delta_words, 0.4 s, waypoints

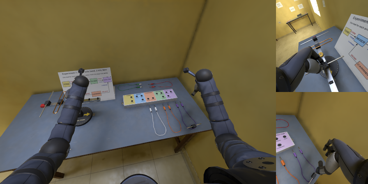R 393 495 480, -1 100 1, 80 0 60, 25, tips 16 19 107, 16 74 107, 6 44 74, -10 41 66, -22 39 59. L -410 523 464, -5 95 31, 99 -1 17, 0, tips 15 -39 125, 17 -51 125, 6 -43 74, -10 -41 66, -21 -39 59. Base. Head -12 45. Camera 755, 0 71 70, 100 0 0

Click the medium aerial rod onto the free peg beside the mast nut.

R left 1 down 1 away 1 tipaway 0 open 1t500500499i501500500m500500500r500500499l500500500 L right 1 down 22 tipnear 2 tipright 1t503470486i505528486m500500496r500500496l501500496 B500500500
